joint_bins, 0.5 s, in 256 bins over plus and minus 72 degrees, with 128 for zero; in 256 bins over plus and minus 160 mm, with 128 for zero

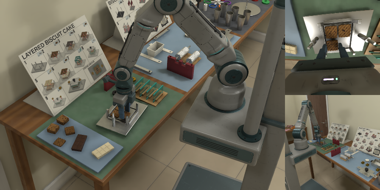R joints -26 35 -4 124 7 21 18, 436 159 854, 0 0 -100, -2 -100 0, 39. Torso joints 555. Base. Camera -145 1244 1982, 32 -70 -64, -91 -42 1

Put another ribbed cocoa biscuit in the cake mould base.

129 131 129 127 128 126 127 79 128 128 128 128
